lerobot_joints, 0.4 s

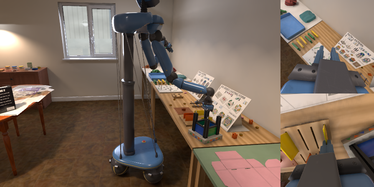R joints 38 20 61 0 -82 -32, 450 -505 865, 0 0 -100, -10 -99 0, 3. L joints 30 20 142 0 -112 0, 481 448 1315, 66 38 -65, 50 -87 0, 26. Torso joints 834. Base. Camera -366 -1728 1523, 20 93 -31, 98 -21 1
{"right_j1.pos": 38.0, "right_j2.pos": 20.4, "right_j3.pos": 61.4, "right_j4.pos": -0.1, "right_j5.pos": -81.8, "right_j6.pos": -32.1, "right_grip.pos": 3, "left_j1.pos": 30.1, "left_j2.pos": 20.0, "left_j3.pos": 141.7, "left_j4.pos": 0.2, "left_j5.pos": -112.1, "left_j6.pos": 0.0, "left_grip.pos": 28, "t1.pos": 834.5, "forward.pos": 0.0, "left.pos": 0.0, "turn_left.pos": 0.0}

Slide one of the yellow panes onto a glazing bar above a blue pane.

{"right_j1.pos": 38.3, "right_j2.pos": 18.7, "right_j3.pos": 70.8, "right_j4.pos": 0.4, "right_j5.pos": -89.3, "right_j6.pos": -29.5, "right_grip.pos": 0, "left_j1.pos": 30.3, "left_j2.pos": 20.0, "left_j3.pos": 141.7, "left_j4.pos": 0.3, "left_j5.pos": -112.1, "left_j6.pos": 0.0, "left_grip.pos": 28, "t1.pos": 834.5, "forward.pos": 0.0, "left.pos": 0.1, "turn_left.pos": 0.0}
